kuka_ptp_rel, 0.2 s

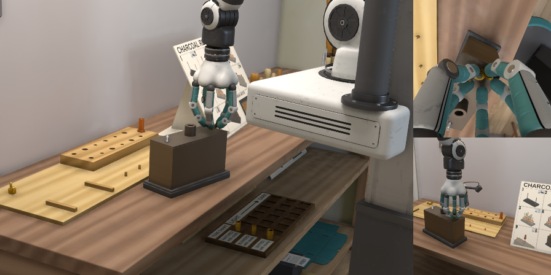R joints 9 24 129 -1 26 -160, 451 -61 141, 0 -1 -100, -88 48 0, 24, tips 0 -20 147, 19 -7 147, 12 16 147, -12 16 146, -19 -7 147. Torso joints 745. Base. Camera -531 1188 580, 60 -75 -29, -77 -64 6

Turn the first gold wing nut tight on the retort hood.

PTP_REL {A1 -0.30, A2 0.30, A3 -0.22, A4 -0.02, A5 0.12, A6 13.08}
GRIP(23.9)
